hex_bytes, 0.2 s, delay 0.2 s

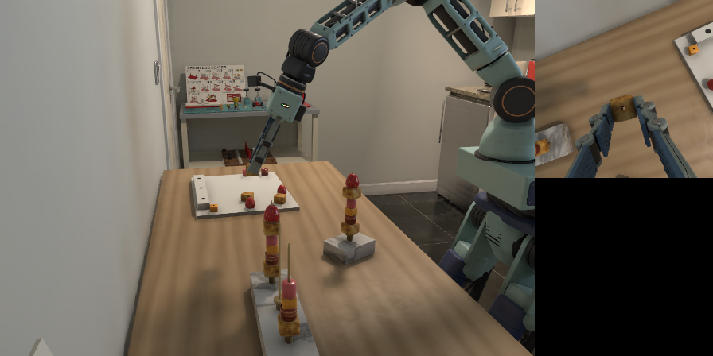R -30 290 1016, -42 91 -1, -3 0 100, 31. Base. Camera 504, 0 31 95, 100 1 0

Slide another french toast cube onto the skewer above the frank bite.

80D57572C80B7FD7D5CCB800800800
